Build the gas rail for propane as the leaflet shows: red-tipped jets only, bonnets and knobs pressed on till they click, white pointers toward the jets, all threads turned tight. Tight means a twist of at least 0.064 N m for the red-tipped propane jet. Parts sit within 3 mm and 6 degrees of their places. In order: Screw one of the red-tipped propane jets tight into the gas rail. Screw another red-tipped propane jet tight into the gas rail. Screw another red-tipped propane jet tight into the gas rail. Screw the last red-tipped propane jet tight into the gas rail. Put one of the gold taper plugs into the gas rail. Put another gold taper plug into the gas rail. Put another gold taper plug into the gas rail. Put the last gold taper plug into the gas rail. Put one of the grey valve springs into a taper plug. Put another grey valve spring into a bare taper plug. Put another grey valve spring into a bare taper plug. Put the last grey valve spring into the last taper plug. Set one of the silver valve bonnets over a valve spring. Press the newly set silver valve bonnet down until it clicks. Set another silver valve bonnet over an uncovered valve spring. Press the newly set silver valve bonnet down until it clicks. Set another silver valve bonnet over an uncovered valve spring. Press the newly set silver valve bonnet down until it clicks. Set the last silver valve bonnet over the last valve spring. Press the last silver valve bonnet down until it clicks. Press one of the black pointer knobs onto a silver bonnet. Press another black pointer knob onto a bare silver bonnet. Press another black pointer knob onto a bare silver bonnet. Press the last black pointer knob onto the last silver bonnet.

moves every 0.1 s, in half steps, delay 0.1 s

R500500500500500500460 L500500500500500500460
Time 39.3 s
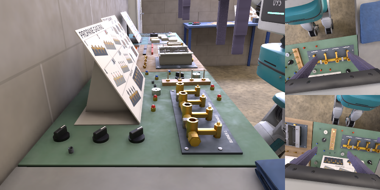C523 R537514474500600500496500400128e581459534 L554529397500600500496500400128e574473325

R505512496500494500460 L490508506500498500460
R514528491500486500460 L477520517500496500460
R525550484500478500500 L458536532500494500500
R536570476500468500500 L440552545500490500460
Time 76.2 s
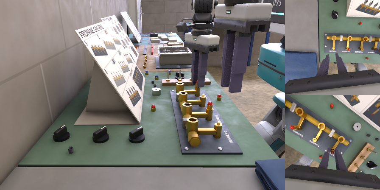C523 R546568436500600500452500588022e564464499 L547546367500600500486500599026e589491306

R500502500500388500500
R500502500500388500500e488526514
R500500500500386500500
R500500500500386500500
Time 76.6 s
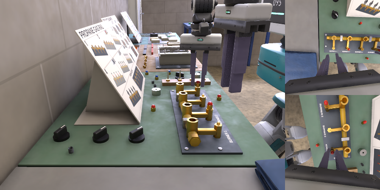C523 R545568436500600500400500508022e560473505 L547546367500600500486500599026e589491306

R502500501501388498500
R500500500502388501500e492522507
R498500499500386500500
R500500500500386500500e494520506
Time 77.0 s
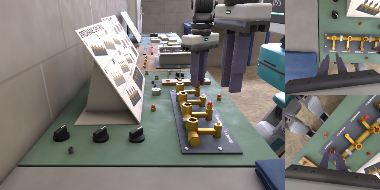C523 R546568436499600500422500437022e558477507 L547546367500600500486500599026e589491306

R500500500500388500500
R500500500502388501500
R500500500502386501500
R500500500500386500500e495516504
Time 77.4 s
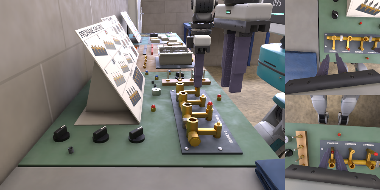C523 R546568436499600500497500400022e557482508 L547546367500600500486500599026e589491306

R502502501501386498500
R500500500502394501500
R500500500502436501500
R501500498500478500478
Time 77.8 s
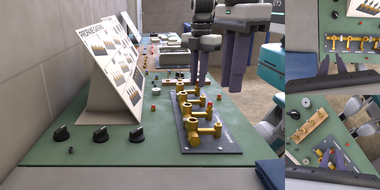C523 R546568436500600500570500429022e556486510 L547546367500600500486500599026e589491306

hold
hold
hold
R499500502
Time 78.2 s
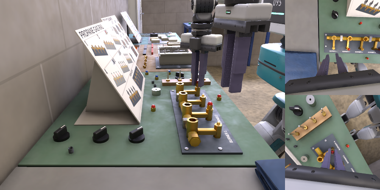C523 R546568436500600500573500431013e556487510 L547546367500600500486500599026e589491306

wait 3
R499500502500548500500e503486495
R499500502500598500500
R499500502500614500500
R499500502500614500500
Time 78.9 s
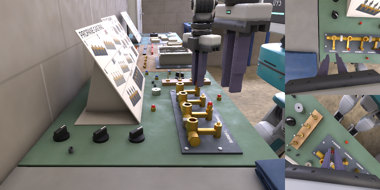C523 R546568436500600500544500410013e556484509 L547546367500600500486500599026e589491306

R500500500500614500500e506478494
R500500500500614500500
R500500500500614500500
R500500500500614500500e508474493
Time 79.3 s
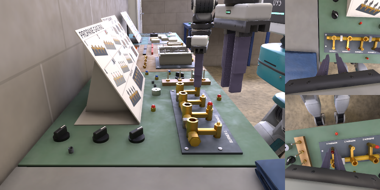C523 R546568436500600500459500409013e557480508 L547546367500600500486500599026e589491306

R500500500499614502500
R500500500499614502500
R498500499500612500500e510474490
R498500499500612500500
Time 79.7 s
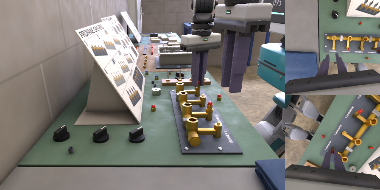C523 R546568436500600500404500473013e559475506 L547546367500600500486500599026e589491306

R498500499499614502500
R498500499499614502500
R498500499499614502500e515466481
R498500499499614502500
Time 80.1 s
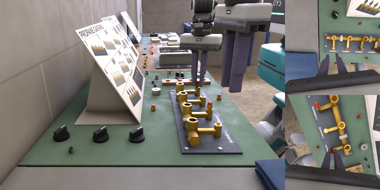C523 R546568436500600500417500556013e561470503 L547546367500600500486500599026e589491306

R498500499499612502500
R498500499499612502500
R497500501502614501500e523464469
R497500501502614501500
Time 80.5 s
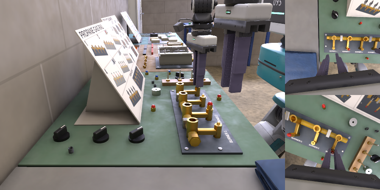C523 R546568436500600500490500599013e565463499 L547546367500600500486500599026e589490306

R497500501501614503500
R497500501502614501500
R497500501500612500500
R497500501502604501510
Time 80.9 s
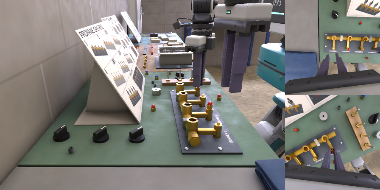C523 R546568436500600500570500571013e570456491 L547546367500600500486500599026e589491306

R499500502502566501509
hold
hold
R500502500500492500500
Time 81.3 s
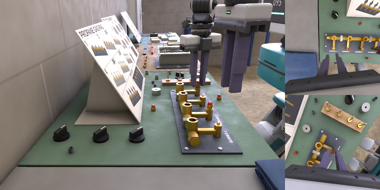C523 R546568436500600500596500528022e574452486 L547546367500600500486500599026e589491306

R500500500500452500500
R500500500500408500500
R500500500500388500500
R500500500500386500500
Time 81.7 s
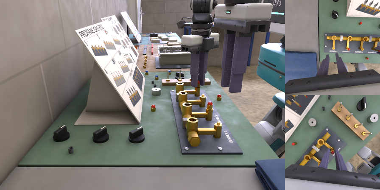C523 R546568436500600500579500561022e571455490 L547546367500600500486500599026e589491306

R500500500500388500500
R500502500500388500500
R500502500500386500500e481528522
R500500500500386500500
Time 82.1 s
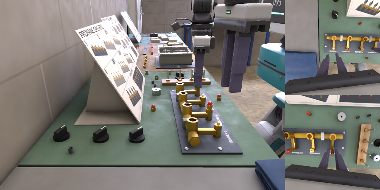C523 R546568436500600500504500600022e565462498 L547546367500600500486500599026e589491306

R500498500500388500500
R500500500500388500500
R500502500500386500500
R501500498500386500500e489526512
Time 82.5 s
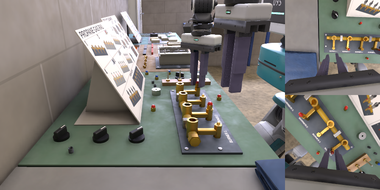C523 R546568436500600500426500568022e562469502 L547546367500600500486500599026e589491306

R500500500500388500500
R500500500500388500500
R500500500500386500500
R500500500500386500500e492522507
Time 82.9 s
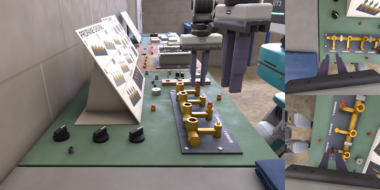C523 R546568436500600500401500487022e559475506 L547546367500600500486500599026e589491306

R500500500502388501500
R500500500502388501500
R500502500501386498500
R500500500501386498500e495518504
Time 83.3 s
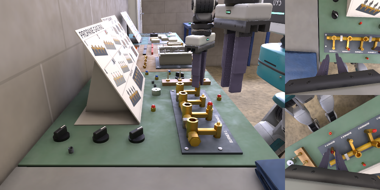C523 R546568436499600500446500416022e557480508 L547546367500600500486500599026e589490306

R500500500500386500500
R500500500500386500500
R500502500502388501500
R500500500502396501500e497510501
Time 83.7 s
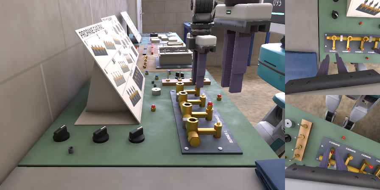C523 R546568436500600500530500405022e556485509 L547546367500600500486500599026e589491306

R502500501500434500500
R500500500500478500478
hold
R500500500500500500500
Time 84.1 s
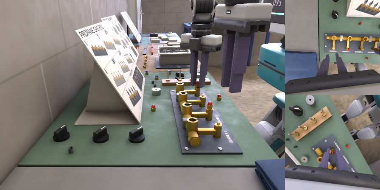C523 R546568437500600500573500431022e556487510 L547546367500600500486500599026e589491306

hold
hold
hold
R499500502500550500500
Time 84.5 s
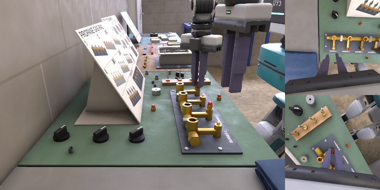C523 R546569436500600500573500432013e556487510 L547546367500600500486500599026e589491306

R499500502500598500500
R499500502500614500500e506478494
R499500502500614500500
R499500502500614500500
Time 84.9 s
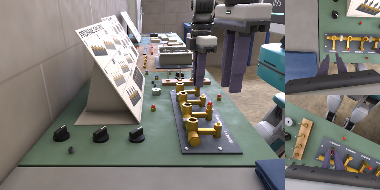C523 R546569436500600500512500401013e556484509 L547546367500600500486500599026e589491306

R500500500500614500500
R500500500500614500500e507476492
R500500500500614500500
R500500500499614502500
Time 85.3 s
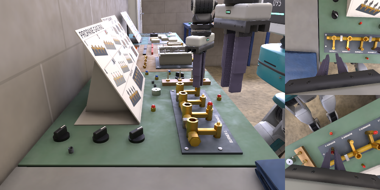C523 R546569436500600500432500427013e557480507 L547545367500600500486500599026e589491306

R498500499499612502500e509474491
R498500499500612500500
R498500499500614500500
R498500499499614502500e512470486
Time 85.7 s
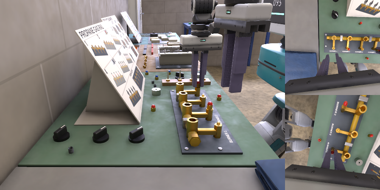C523 R546569436500600500401500516013e560474505 L547546367500600500486500599026e589491306

R498500499499614502500
R498500499500614500500
R498500499500612500500e515468481
R498500499499612502500
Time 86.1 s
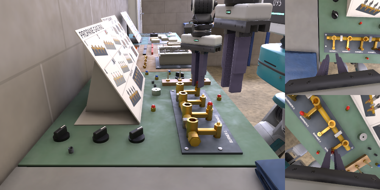C523 R546569436501600500440500580013e562469502 L547546367500600500486500599026e589491306

R498500499499614502500
R497500501500614500500
R497500501500614500500
R497500501502614501500e526464464
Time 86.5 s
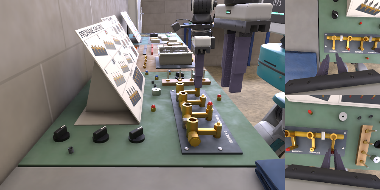C523 R546569436501600500523500597013e565462498 L547546367500600500486500599026e589491306

R497500501502612501500
R499500502502612501500
R499500502502606501510
R499500502502566501509
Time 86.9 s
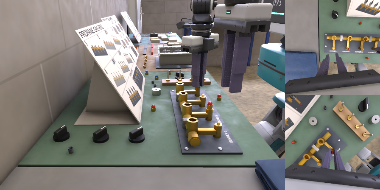C523 R546569436500600500589500546013e571455490 L547546367500600500486500599026e589491306

hold
hold
hold
R500500500500500500500
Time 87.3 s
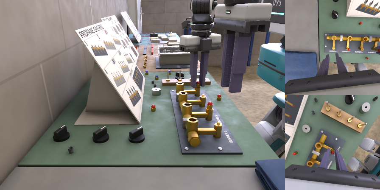C523 R546569436500600500596500528022e573453487 L547546367500600500486500599026e589491306

R501500498500492500500
R500500500500454500500
R500500500500412500500
R502500501500394500500
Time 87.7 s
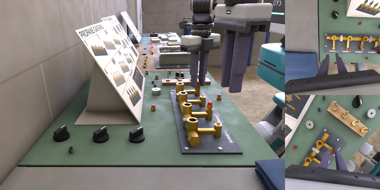C523 R546569436500600500586500551022e572454488 L547546367500600500486500599026e589491306

R500500500500392500500
R500502500500392500500
R500502500500392500500
R500500500500390500500
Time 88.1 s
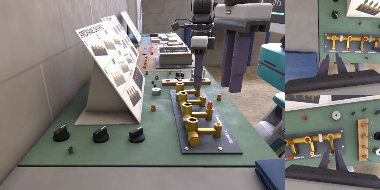C523 R546569436500600500520500598022e566460496 L547546367500600500486500599026e589491306

R500500500500390500500
R500500500500392500500e486526517
R500500500500392500500
R500500500500392500500
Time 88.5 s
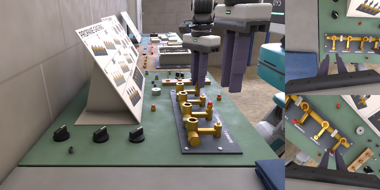C523 R546569436500600500440500580022e562467501 L547546367500600500486500599026e589491306

R500502500500392500500
R500500500500392500500e490524510
R500500500500392500500
R500500500500392500500
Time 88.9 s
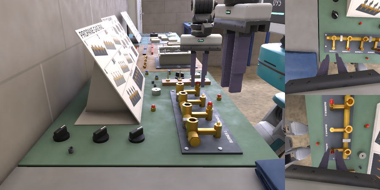C523 R546569436500600500400500509022e560473505 L547546367500600500486500599026e589491306

R500500500500390500500
R500500500500390500500e494518506
R500500500502392501500
R501500498502392501500
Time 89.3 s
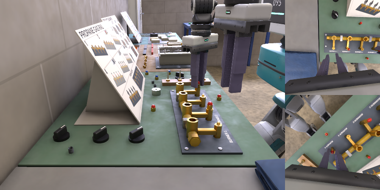C523 R546569436499600500434500425022e558479508 L547546367500600500486500599026e589491306

R500502500501398498500
R500500500501438498500
R500500500500480500478
R500500500
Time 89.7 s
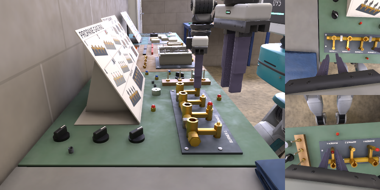C523 R546569436500600500477500403022e557483508 L547546367500600500486500599026e589491306

hold
hold
hold
hold
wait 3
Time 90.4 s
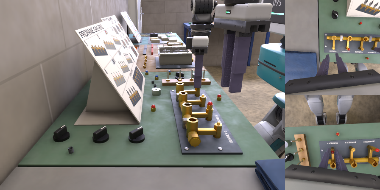C523 R546569436500600500477500403016e557483508 L547546367500600500486500599026e589491306

hold
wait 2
R500500500500548500500e503486495
R500500500500596500500
R500500500500610500500
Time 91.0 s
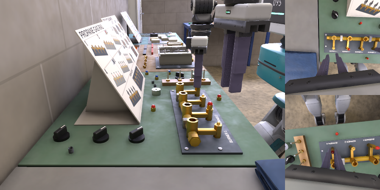C523 R546569436500600500453500412013e557480508 L547545367500600500486500599026e589490306

R500500500500612500500e507476490
R501500498499612502500
R501500498499612502500
R499500497500612500500
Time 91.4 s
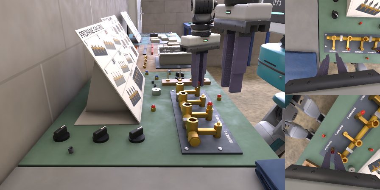C523 R546569437500600500405500468013e558477506 L547546367500600500486500599026e589490306

R499500497500614500500e512472486
R498500499499614502500
R498500499499612502500
R496500498499612502500
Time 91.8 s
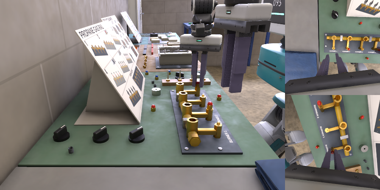C523 R546569437500600500414500552013e561471504 L547546367500600500486500599026e589491306

R496500498499604502500e515468481
R496500498499564502500
R496500500499522502500
hold
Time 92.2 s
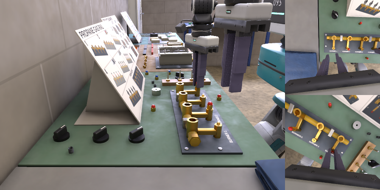C523 R546569436500600500468500595013e563466500 L547545367500600500486500599026e589491306

hold
R496500500501512503500
R496500500501524503500
R496500500500528500500
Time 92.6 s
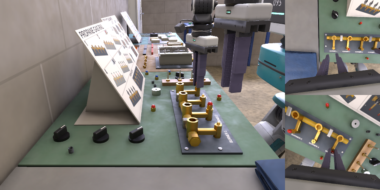C523 R546569436500600500473500596013e563465500 L547546367500600500486500599026e589491306

R496500500500528500500
R496500500499528502500
R496500500501530503500
R496500500501530503500
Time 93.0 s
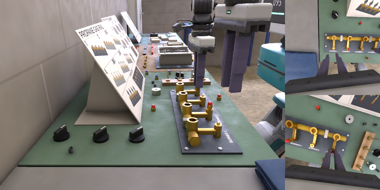C523 R546569436501600500495500600013e564464499 L547546367500600500486500599026e589491306

R496500500499528502500
R496500500499520502500
R500500500500494500500
hold
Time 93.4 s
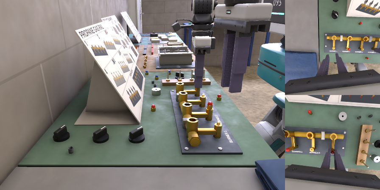C523 R546569436500600500514500599014e565462498 L547546367500600500486500599026e589491306

hold
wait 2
R500500500500500500510
hold
hold
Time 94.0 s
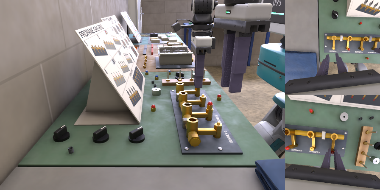C523 R546569436500600500508500600013e565463498 L547546367500600500486500599026e589491306

hold
R500494500 L496502503500494500500
R500476500 L490506510500478500500
R501458512500500500504 L481510519500458500500
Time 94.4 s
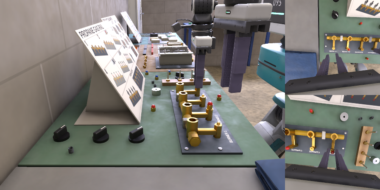C523 R546568436500600500508500600023e565463498 L547546367500600500484500599026e589491306

R506452544 L470516531500434500500
R511450576 L462522541500416500500e456486531
R512448591 L457524545500406500500e453484536
R514448592 L453524545501400503500e455486537
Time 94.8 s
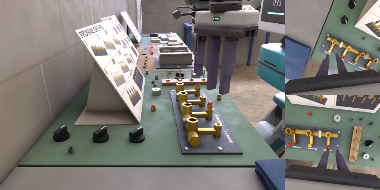C523 R547558445500600500508500600027e570458509 L541549374500600500441500581026e581489311

R512454584 L453526545501398503500e452492542
R510462569 L454526548500398500500e453492545
R508474548 L454526548502398501500e457492547
R504484530 L453524545501398503500e458496548
